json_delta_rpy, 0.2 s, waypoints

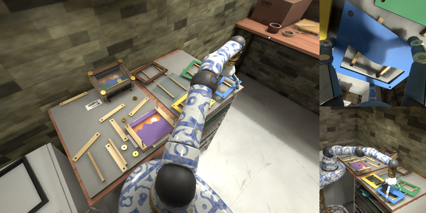R 309 -599 42, 0 -1 -100, 9 -100 1, 142, tips 0 -91 141, 79 44 142, -82 45 139. Base. Camera 0 103 663, 50 -40 -77, -63 -78 0

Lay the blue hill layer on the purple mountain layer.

{"arm": {"position": {"x": -0.1, "y": 0.0, "z": 3.8}, "rotation": {"roll": 0.3, "pitch": 0.3, "yaw": 0.6}, "thumb": {"thumb_x": 0.0, "thumb_y": 2.6, "thumb_z": 1.5}, "index": {"index_x": -10.7, "index_y": -3.4, "index_z": 4.8}, "middle": {"middle_x": 9.7, "middle_y": -3.3, "middle_z": 4.9}}, "base": {"forward": -0.1, "left": -0.1, "turn_left": 0.0}}
